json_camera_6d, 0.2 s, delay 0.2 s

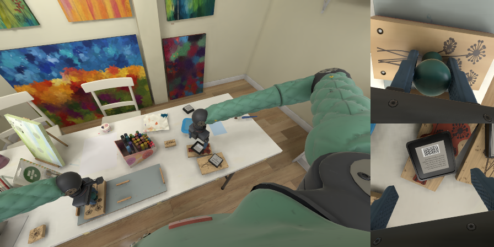R 75 108 849, 0 66 75, 73 51 -45, 99. L -457 370 708, 0 65 76, 24 74 -63, 38. Base. Camera 832, 0 -65 -76
{"right": {"position": [0.075, 0.108, 0.849], "rotation": [0.681, -0.549, 0.484, 0.732, 0.514, -0.447], "gripper": 0.099}, "left": {"position": [-0.457, 0.370, 0.708], "rotation": [0.971, -0.179, 0.156, 0.237, 0.736, -0.634], "gripper": 0.038}, "base": [0.000, 0.000, 0.000]}

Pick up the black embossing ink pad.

{"right": {"position": [0.073, 0.121, 0.863], "rotation": [0.684, -0.553, 0.476, 0.729, 0.520, -0.445], "gripper": 0.097}, "left": {"position": [-0.457, 0.374, 0.712], "rotation": [0.973, -0.172, 0.152, 0.230, 0.736, -0.636], "gripper": 0.000}, "base": [0.000, 0.000, 0.000]}
